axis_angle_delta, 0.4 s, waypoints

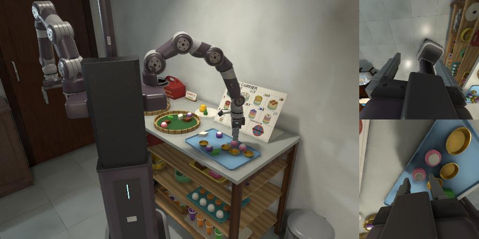R 19 -608 63, 0 0 -100, -96 30 0, 50. L 313 363 270, 0 0 -100, 27 -96 0, 94. Base. Camera -1199 -86 790, 89 -15 -43, -18 -98 -3

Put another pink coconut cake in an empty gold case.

right position: 0.0 0.1 -1.2
left position: 0.0 0.0 0.0
